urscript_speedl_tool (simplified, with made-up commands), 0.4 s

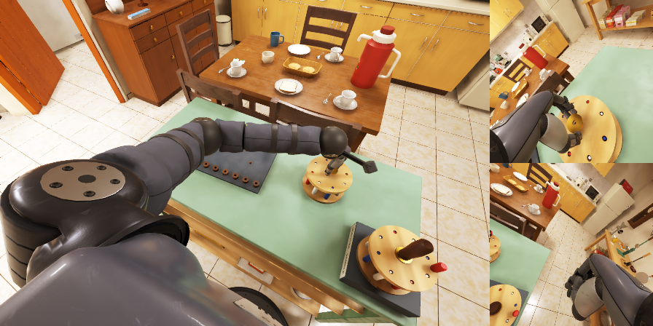R 515 269 127, 0 100 0, 63 0 78, 0, tips 21 44 80, 18 48 125, 6 44 75, -10 40 66, -23 39 60. L 292 562 410, 0 100 0, -70 0 -72, 31, tips 15 -23 124, 24 -69 126, 7 -69 125, -10 -43 57, -22 -42 51. Base. Head 39 52. Camera 674, 0 79 61, 100 0 0

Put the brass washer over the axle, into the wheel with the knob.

right: speedl(in_tool([0.000, 0.000, 0.000, 0.00, 0.00, 0.00]), a=5)
right: rq_move(255)
right: set_thumb([0.000, 0.000, 0.000])
right: set_index([0.000, 0.000, 0.000])
right: set_middle([0.000, 0.000, 0.000])
right: set_ring([0.000, 0.000, 0.000])
right: set_little([0.000, 0.000, 0.000])
left: speedl(in_tool([0.000, -0.003, 0.012, 0.01, 0.06, 0.00]), a=5)
left: rq_move(210)
left: set_thumb([0.003, -0.002, 0.001])
left: set_index([0.000, 0.000, 0.000])
left: set_middle([0.000, 0.000, 0.000])
left: set_ring([0.000, -0.002, -0.003])
left: set_little([0.000, 0.000, 0.000])
set_base([0.000, 0.000, 0.000])
set_head([0.00, 0.00])
